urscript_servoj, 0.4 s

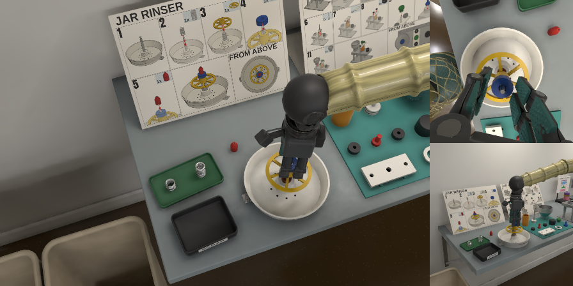R joints 130 24 61 101 -56 -76 14, 698 0 130, 0 0 -100, 76 -65 1, 42. Torso joints 430. Camera 416 369 975, 43 -27 -86, -57 -82 -3
servoj([2.2669, 0.4191, 1.0729, 1.7546, -0.9730, -1.3274, 0.2358])
rq_move(160)
set_torso([0.430])

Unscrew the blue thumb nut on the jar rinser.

servoj([2.3800, 0.3492, 0.9185, 1.7550, -0.8506, -1.2236, 1.0101])
